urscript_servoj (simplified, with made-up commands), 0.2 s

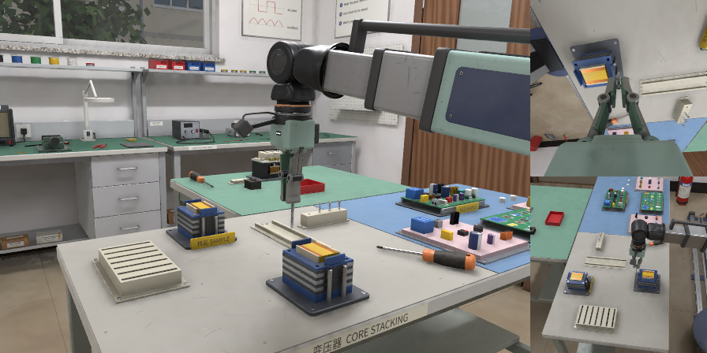R joints -7 99 71 71 0 -99 -77, 643 68 166, 1 0 -100, 99 -12 1, 8. Torso joints 611. Base. Camera 25 510 343, 83 -52 -19, -53 -85 2
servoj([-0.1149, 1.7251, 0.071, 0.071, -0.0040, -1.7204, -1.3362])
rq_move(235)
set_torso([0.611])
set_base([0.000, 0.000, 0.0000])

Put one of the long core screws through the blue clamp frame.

servoj([-0.1464, 1.7139, 0.064, 0.064, 0.0037, -1.7188, -1.4083])
rq_move(254)
